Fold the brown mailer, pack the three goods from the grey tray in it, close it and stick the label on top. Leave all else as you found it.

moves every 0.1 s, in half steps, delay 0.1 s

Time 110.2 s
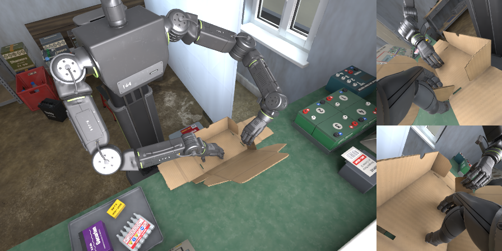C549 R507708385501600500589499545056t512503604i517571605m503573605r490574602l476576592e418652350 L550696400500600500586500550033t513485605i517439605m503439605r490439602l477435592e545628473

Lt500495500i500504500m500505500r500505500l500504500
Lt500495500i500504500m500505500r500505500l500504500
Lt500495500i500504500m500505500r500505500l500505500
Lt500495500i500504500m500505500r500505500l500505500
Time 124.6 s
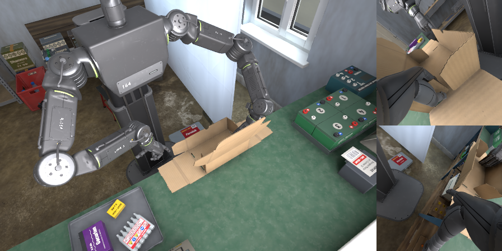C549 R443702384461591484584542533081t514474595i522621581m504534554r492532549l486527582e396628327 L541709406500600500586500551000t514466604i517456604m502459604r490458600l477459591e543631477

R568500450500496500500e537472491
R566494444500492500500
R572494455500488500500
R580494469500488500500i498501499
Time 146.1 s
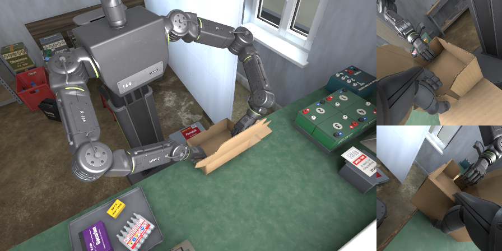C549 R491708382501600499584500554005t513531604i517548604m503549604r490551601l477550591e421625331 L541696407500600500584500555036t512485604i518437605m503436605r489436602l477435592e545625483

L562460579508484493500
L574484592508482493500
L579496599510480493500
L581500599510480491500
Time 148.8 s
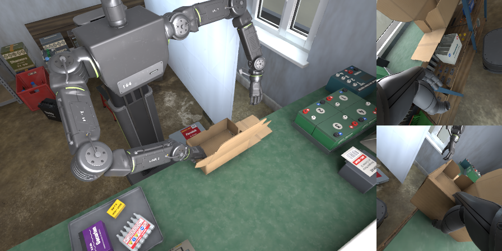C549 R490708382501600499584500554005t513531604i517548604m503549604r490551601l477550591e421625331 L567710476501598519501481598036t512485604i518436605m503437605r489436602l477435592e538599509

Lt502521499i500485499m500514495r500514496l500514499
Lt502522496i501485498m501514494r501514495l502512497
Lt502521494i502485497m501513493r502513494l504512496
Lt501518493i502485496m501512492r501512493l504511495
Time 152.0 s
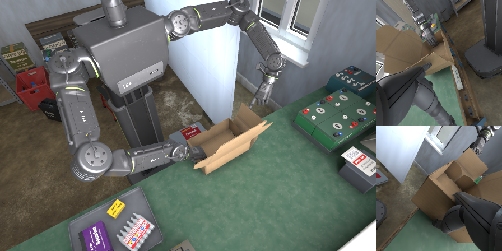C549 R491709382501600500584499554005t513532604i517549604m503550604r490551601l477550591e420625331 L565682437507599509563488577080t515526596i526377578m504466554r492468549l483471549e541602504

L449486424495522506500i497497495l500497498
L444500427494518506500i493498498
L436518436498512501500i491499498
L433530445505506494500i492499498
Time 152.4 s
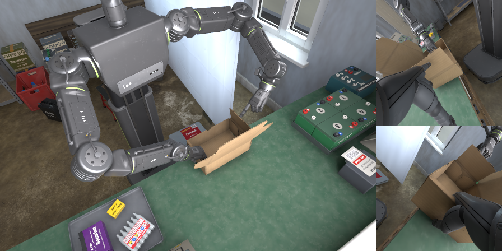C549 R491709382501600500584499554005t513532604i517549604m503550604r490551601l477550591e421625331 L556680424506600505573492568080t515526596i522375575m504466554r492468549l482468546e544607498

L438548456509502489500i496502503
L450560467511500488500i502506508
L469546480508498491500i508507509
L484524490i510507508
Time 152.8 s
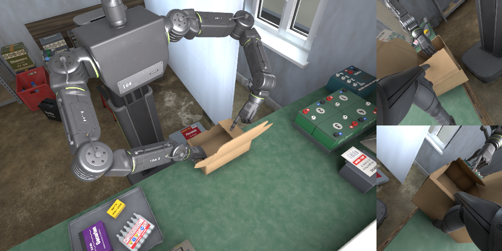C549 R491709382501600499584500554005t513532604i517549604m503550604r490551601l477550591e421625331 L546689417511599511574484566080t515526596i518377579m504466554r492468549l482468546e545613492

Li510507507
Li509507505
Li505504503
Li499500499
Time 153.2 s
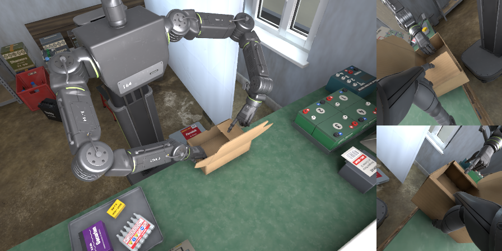C549 R491709382500600499584500554005t513532604i517549604m503550604r490551601l477550591e421625331 L545690416512599511573483566080t515526596i529384585m504466554r492468549l482468546e545615491

Li492495496
Li489495495
Li489496496
Li489498497
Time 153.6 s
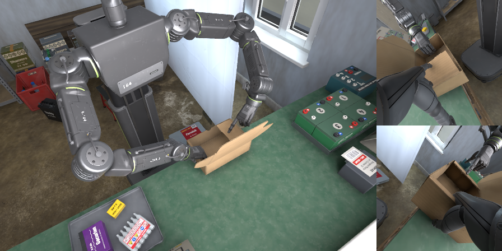C549 R491709382500600499584500554005t513532604i517549604m503550604r490551601l477550591e421625331 L545690416512599511573483566080t515526596i521378580m504466554r492468549l482468546e545615491

Li494500500
Li502503504
Li511504505
L495500497498502501500t498480508i505523521m500496528r499499527l502505517
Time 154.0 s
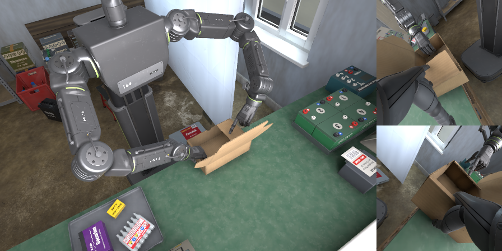C549 R491709382500600499584500554005t513532604i517549604m503550604r490551601l477550591e421625331 L545690416512599511573483566080t515526596i516377579m504466554r492468549l482468546e545615491

L489500493495506506500t498475509i500543526m499460552r498468551l500493538
L486502488492510509500t498477506i496544521r498455547l495465543
L483502486491512511500t500486502i498530509l493451526
L484508488491512513500i499516504
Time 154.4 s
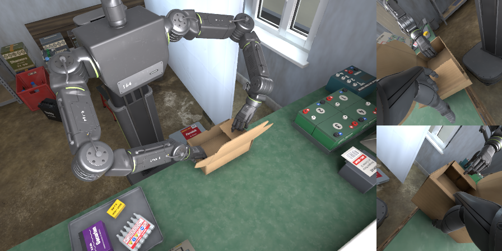C549 R491709382500600499584500554005t513532604i517549604m503550604r490551601l477550591e421625331 L543689414509599507576489564064t512502604i518413603m504438603r490436601l480450591e545615491

L481512487493514513500t500495500i500510501m500490502
L481510485493514513500t500492499i500504501m500493502
L478510484493514511500t500483497i500507500m500497501
L478508484491512511500t500501499i501501500m500494501
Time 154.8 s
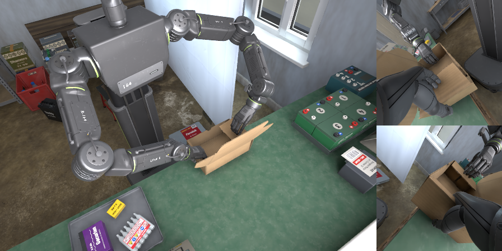C549 R491709382500600499584500554005t513532604i517549604m503550604r490551601l477550591e421625331 L540690412501600501582499558051t513492605i517426605m504432604r490426602l477424592e545618489

L480508483491512513500m500492502
L483514486493510511500t500509500i501497500m500493501
L489528493t500504500i500499500m500495501
L497540497
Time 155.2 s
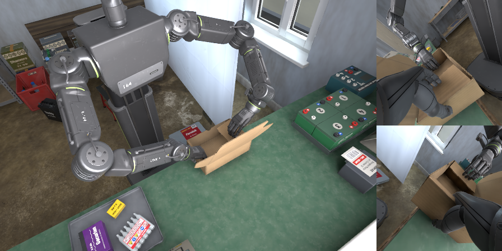C549 R491709382500600499584500554005t513532604i517549604m503550604r490551601l477550591e421625331 L537692409493600496585508552056t513495604i518427605m504425605r490426602l477424591e545621486

L500548500m500499500
L500550500
L500550500m500502499
L500542500m500503500
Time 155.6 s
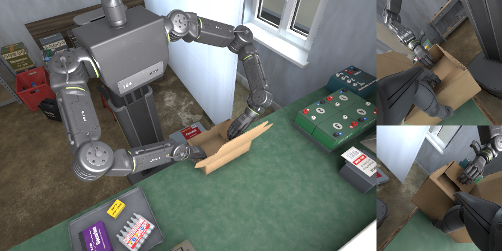C549 R491709382500600499584500554005t513532604i517549604m503550604r490551601l477550591e421625331 L537700409492600495585509551058t513495604i518426605m504423605r490426602l477424591e544625484

L500526500
hold
hold
Lm500501500
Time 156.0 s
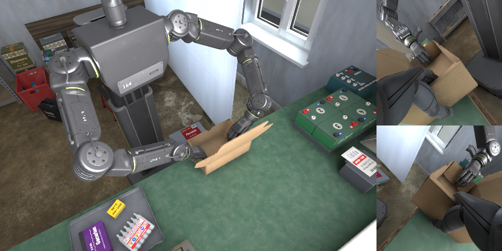C549 R491709382500600499584500554005t513532604i517549604m503550604r490551601l477550591e421625331 L537704409493600495585509551057t513495604i518426605m504426605r490426602l477424591e543628483

Lm500502500
L500502500503500497500t500494500m499500500r500504500l500505500
L500502500507500489500m499500500
L503502501511500482500t500494500m500499500r500505500l500504500
L504500501512500477500t500495500r500499500l500504500
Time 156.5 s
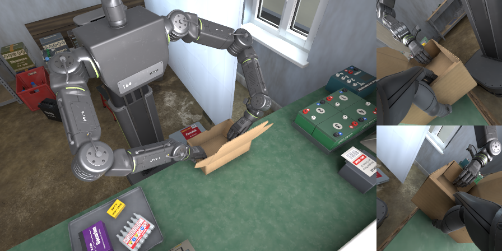C549 R491709382500600499584500554005t513532604i517549604m503550604r490551601l477550591e421625331 L537705409496600498586504552052t513491604i518426605m503426605r490428602l477429592e544628482

L505500503514500477500t500496500l500505500
L505500503514500477500t500496500
L503500501511500482500t500497500l500504500
L502500499507500489500t500497500l500505500
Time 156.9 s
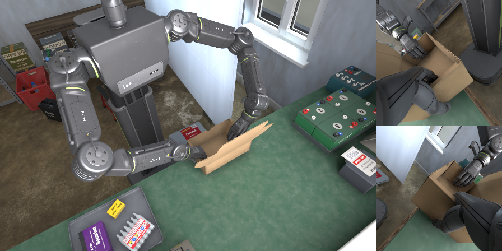C549 R491709382500600499584500554005t513532604i517549604m503550604r490551601l477550591e421625331 L539705410511599506585488551048t513486604i518426605m503425605r490427602l477434592e545626482

L500500500501500497500t500497500l500505500
L503502501497500503500t500497500l500499500e502494499
L505502503496500508500t500497500l500499500
L506502505495500510500
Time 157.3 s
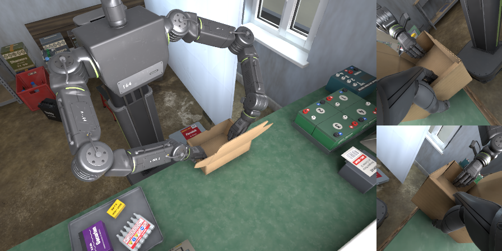C549 R491709382500600499584500554005t513532604i517549604m503550604r490551601l477550591e421625331 L539705410512599506585486551044t513482604i518426605m503425605r490427602l477435592e545625482

L505500503495500510500t500497500
L505500503495500510500
L505500503494500508500t499498500l500501500
L506502505t499498500l500501500
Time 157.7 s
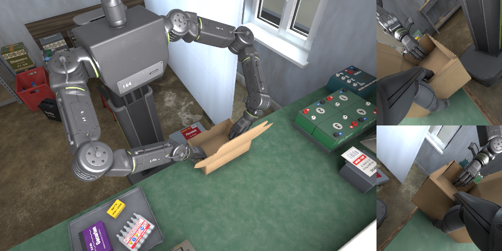C549 R491709382501600499584500554005t513532604i517549604m503550604r490551601l477550591e421625331 L540705411506600503586494551042t513479604i518426605m503425605r490427602l477434592e545625482

L506502505499500503500t500498500
L505500503t500498500l500501500
L505500503t500498500
L505500503501500497500t500498500
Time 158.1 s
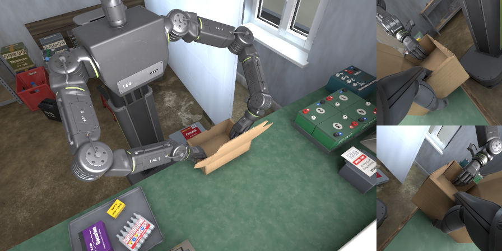C549 R491709382501600500584500554005t513532604i517549604m503550604r490551601l477550591e421625331 L541705411504600502586496551039t513477604i518426605m503425605r490427602l476433591e545625482

L505500503t500498500
Lt500498500
L503500501i500501500r500500499
Lt500499500i500501500
L503500501500498500500t500499500
hold
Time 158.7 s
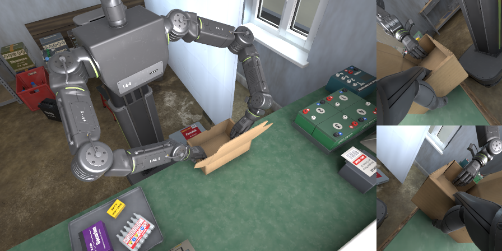C549 R491709382501600499584500554005t513532604i517549604m503550604r490551601l477550591e421625331 L541705412505600502586495551037t513474604i518424605m503424605r489426602l476431591e545625482

Li500501500r500500501
Lt500496498i500506500m500502500r500502501l500497500
Lt502482493i500514500m500507500r500504500
Lt504469483i499522498m500511498r500505500
Lt504471482i499524497m500512498r500506500
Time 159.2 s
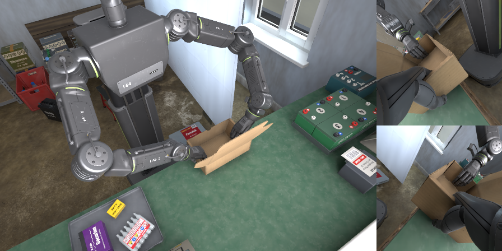C549 R491709382501600499584500554005t513532604i517549604m503550604r490551601l477550591e421625331 L541705412505600502586495551029t513468602i518426605m503425605r489426602l477429591e545625482

L498500501505500494500i499525496m500513498r500507500l500504501
L495502497511500482500t504475485r500507499
L492500496514500479500t504475484i500522495m500510498r500506499
R493520498 L494498495509500487500t505473483i500519495m500508498r500506499
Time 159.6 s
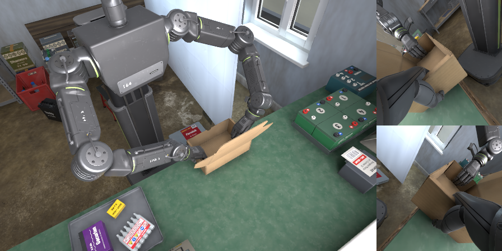C549 R491709382501600500584500554005t513532604i517549604m503550604r490551601l477550591e421625331 L542706412508600505585490551013t513461599i517435605m503434604r489433602l477431592e545625482

L492498496500500500500t504473483m500507499
L495498497493500511500i500514496r500505500
L495500497490500516500t504473482i500515496
L497500499489500518500r500504500
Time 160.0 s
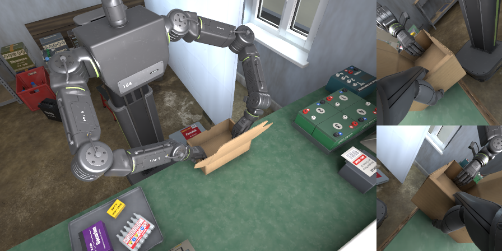C549 R491709382501600500584500554005t513532604i517549604m503550604r490551601l477550591e421625331 L542705412511599507585487551004t514458600i518441604m503440604r489439601l477432592e545624482

L497500497490500516500m501506498
hold
Lr501505499
L492498496499500503500i499515495
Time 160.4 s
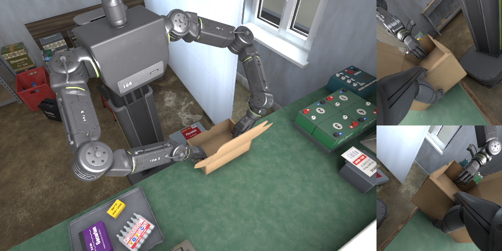C549 R491709382501600500584500554005t513532604i517549604m503550604r490551601l477550591e421625331 L543706412503600501586497551004t514457600i518441605m504440604r489440602l477432592e544626483

hold
Lr500504499
Ll501501500
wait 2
L492500494507500489500l500501500
L489500493514500477500
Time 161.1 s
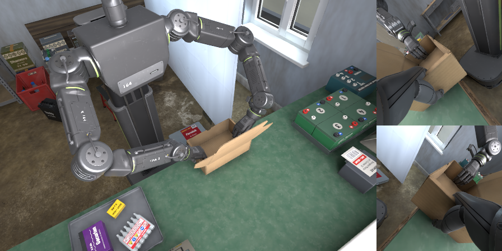C549 R491709382501600500584500554005t513532604i517549604m503550604r490551601l477550591e421625331 L542705412503600502586497551004t514457600i518441605m504440604r490441602l477432592e544626483

L489500493512500477500
L492498494
L495498497499498503500r500504499
L497498499493498513500l500501500
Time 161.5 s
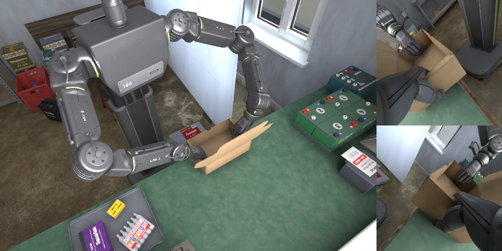C549 R491709382501600499584500554005t513532604i517549604m503550604r490551601l477550591e421625331 L542705412514599508585484550004t514458601i518441605m504441604r490441601l477433592e545625482

L497500499489500518500
L497500499489500518500
L497500499491500513500
Lt504474482
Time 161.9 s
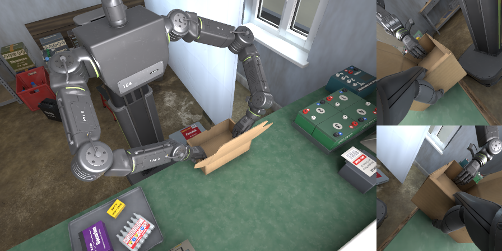C549 R491709382501600499584500554005t513532604i517549604m503550604r490551601l477550591e421625331 L543705412504600502586496551004t514457601i518441605m504440604r489441602l477434592e544625483

hold
hold
hold
L492500496507500489500
L490500495514500477500t504475482
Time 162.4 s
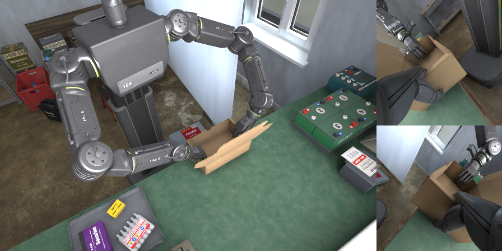C549 R491709382501600499584500554005t513532604i517549604m503550604r490551601l477550591e421625331 L543706413503600501586497551004t514457601i518441605m504440604r489441602l477434592e544626483

L492498494512498479500
Lm500507497r501505499
L495498497499500503500
L497500499493500513500
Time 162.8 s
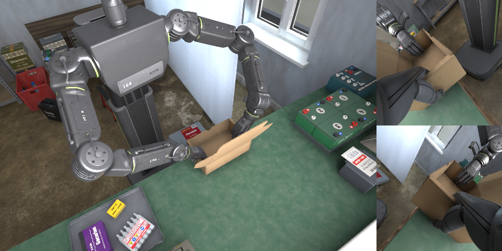C549 R491709382501600499584500554005t513532604i517549604m503550604r490551601l477550591e421625331 L542705412513599508585485551004t514457601i518441605m504440604r490440602l477434592e545625482

L500500500489500518500r500505499
L500500500489500518500e500502500
L499500498491500513500
hold
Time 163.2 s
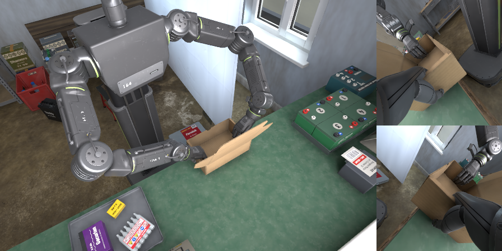C549 R491709382501600500584500554005t513532604i517549604m503550604r490551601l477550591e421625331 L543705413503600502586496551004t514457600i518441605m504440603r490440602l477434592e545625483

Lt504474482i499516495m500508497
Ll500501500
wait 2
L493498498509498487500l500501500
L492500496514498477500r500506498
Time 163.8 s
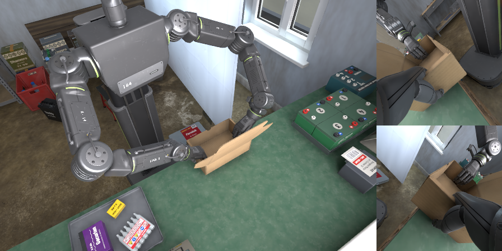C549 R491709382501600499584500554005t513532604i517549604m503550604r490551601l477550591e421625331 L543706412503600501586497551004t514457601i517441605m504440603r490440602l477434592e545625482

L492500496512498477500t504474483
Li500517495l500501500
L497498499499498503500r501505499
L500498500493500513500
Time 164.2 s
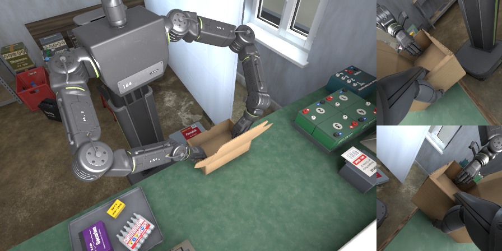C549 R491709382500600499584500554005t513532604i517549604m503550604r490551601l477550591e421625331 L542705412514599508585484550004t514458601i517441605m504440603r489441601l477435592e545624482

L502500499489500518500t504473481i500516495l500501500
L502500499489500518500
L500500500491498513500
hold
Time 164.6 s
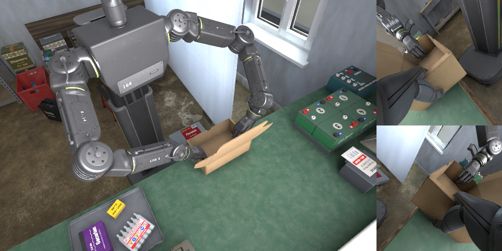C549 R491709382501600499584500554005t513532604i517549604m503550604r490551601l477550591e421625331 L543705412503600502586496551004t514457601i518441605m504440604r490440602l477436592e545625482

hold
hold
hold
L495508497t502481488i499512497m500506498l500501500
L492518494t501486492i499509498m499505498r500504499
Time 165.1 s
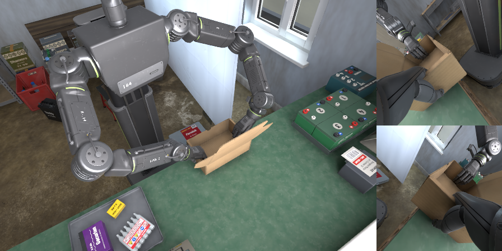C549 R491709382501600499584500554005t513532604i517549604m503550604r490551601l477550591e421625331 L543706413502600501586497551004t514457601i518441605m504440604r490440602l477436592e545625483

L490524495t501489495i500507499m499503499
L490526495499500503500t500491496i500504499m500502499r500503499
L492530494t501488494i499506498m501500501r500501500
L492532496501500502500t501488494i499504499
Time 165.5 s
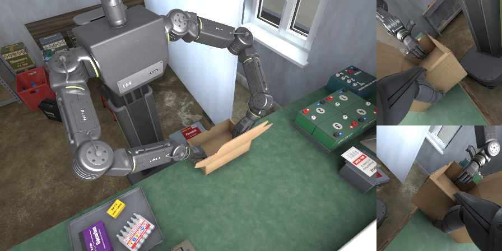C549 R491709382500600499584500554005t513532604i517549604m503549604r490551601l477550591e421625331 L542707412501600500586499551005t514461603i518443604m503442603r490442601l477437592e544626482

L495530497501500502500t501488494m500498501
Lt501488495i500502500
Li500501500
Lt501488495
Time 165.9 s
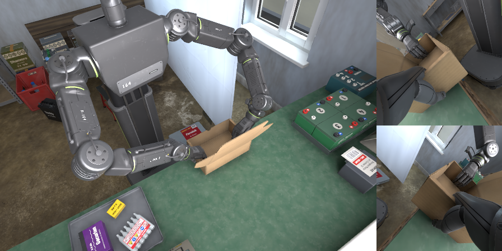C549 R491709382500600499584500554005t513532604i517549604m503550604r490551601l477550591e422625331 L542708411501600498586500551008t514463603i517445604m503440604r490442601l477437592e544627482

hold
hold
Rt502519492i500491497m501497499e481528506 Lt501481491i500504499m500502500r500501500
Rt503522489i500489496m501496498r500499500e461552510 Lt502478488i500506498m500503499
R495520497t503523489m500495498e445572519 Lr500502500
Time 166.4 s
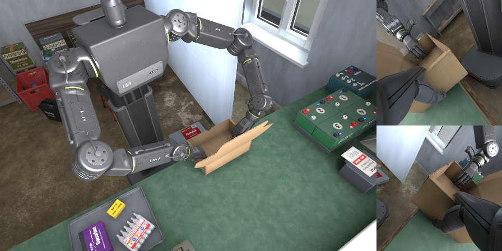C549 R491708382500600499584501554005t513532604i517549604m504549604r490551601l477550591e421625331 L542708411502600498586499551007t514463603i517445604m503441604r490443601l477437592e544627482

Re437584528
Rr500499500e436586537
Re439588546 Lr500499500
Re442586556
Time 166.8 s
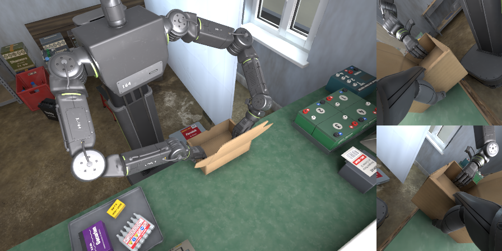C549 R491708382500600499584500554004t513532603i517549604m503549604r490550601l477550591e412637335 L542708411502600498586499552006t514463603i518446604m503443603r490444601l477437592e544627482

Re446584563
R492514494e452572561 L493516498r500501500
R482494483502502499500e452538534 L481494485504498505500
R467474466502504499500 L465474469504496505500
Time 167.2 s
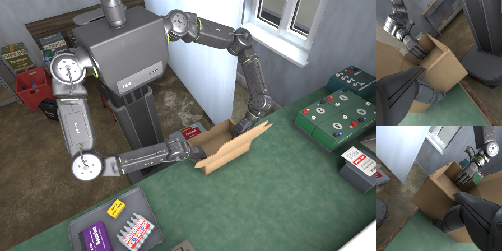C549 R490708382500600499584501554004t513532603i517549604m503549604r490550601l477550591e403651344 L541708411502600498586499552006t514463603i518446604m503443603r490444601l477437592e544627482

R449472443501502497500 L446472448503494503500
R434480430501498497500 L431478438501494502500t502478489i500507498m500501500r500502500
R428492424501494497500 L419492435499494503500
R428498422501494497500 L419498433499494503500i499508498e498522453
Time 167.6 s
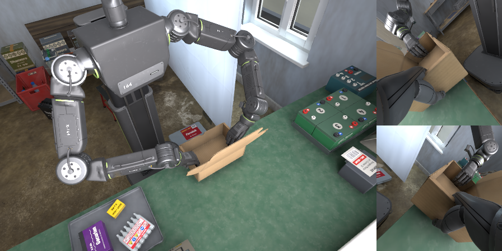C549 R481705371499600500584501554004t513532603i517549604m503549604r490550601l477550591e393649342 L532705402502600501584498554005t514462603i518445604m503443603r490443602l477437592e545628479

R429500419501494497500 L420500431499492503500r500503499e498522446
R431502419499494498500 L420498431
R431500419500494500500 L420498431497494503500
R430500421500494500500 L421498432497494503500
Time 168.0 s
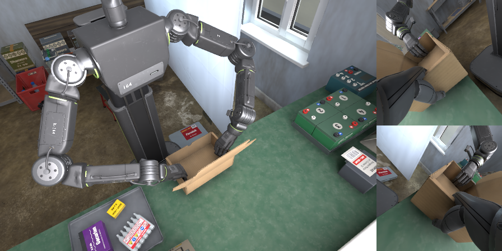C549 R468705356500600500582501558004t513532604i517549604m503549604r490550601l477550591e381642337 L518705389501600501582498557005t514462603i517445604m503443603r490444602l477437592e544632469

R432504423501494497500 L423502434497492503500
R439510431501494497500 L431508440m500501500
R461518455 L455516462498496501500t503478488
R481522481 L478522484
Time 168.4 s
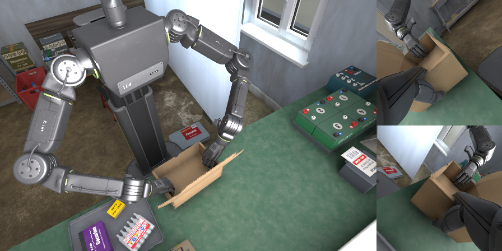C549 R457706343500600500579500561004t513532604i517549604m503549604r490550601l477550591e372636336 L505706378501600501580499560005t514462603i517445604m503443603r490444602l477437592e541637459

R495518497
L499508503
R501502504500500500500
hold
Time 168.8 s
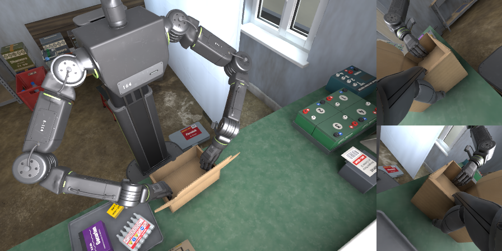C549 R455708341500600499579500561004t513532604i517549604m503549604r490550601l477550591e371636336 L503708376502600500579499561005t513462603i517445604m503443603r490444602l477437592e540639456

hold
L500500500500500500500
hold
hold
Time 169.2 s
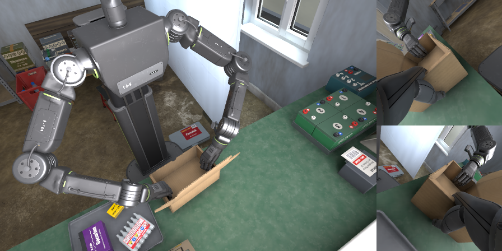C549 R455708341500600499579500561004t513532604i517549604m503549604r490550601l477550591e371636336 L503708376503600500579498561005t514462603i517445604m503443603r490444602l477437592e540639456

hold
Rt502519492i500491497m501496499r500499500 Lt502482491i500506498r500502500
Rt501507498i500497499m500499500 Lt501493497i500502499r500501500
Rt500499500i500501500m500501500r500501500 Lt500501500i500499500m500499500r500499500
Rt500499500r500502500l500502500 Lt500501500i500499500l500498500
Rt500499500i500502500m500502500r500503500l500503500 Lt500501500i500498500m500497500r500498500l500497500
Rt500499500i500503500m500503500r500503500l500503500 Lt500501499i500497500m500497500r500497500l500497500
Rt500495500i500505500m500506500r500505500l500506500 Lt500506500i500495501m500494501r500494500l500495500
